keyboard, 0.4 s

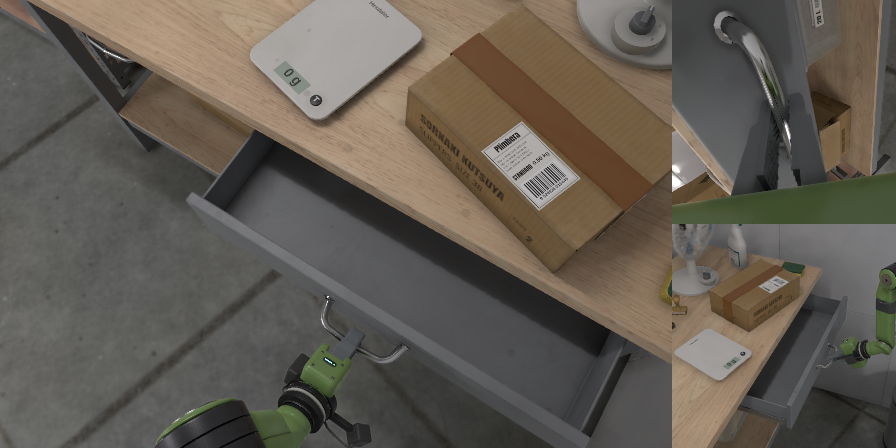R -29 853 146, 44 56 70, -31 83 -47, 11. Camera 891, -7 93 35, 100 7 0

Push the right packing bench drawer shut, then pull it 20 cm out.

> z22
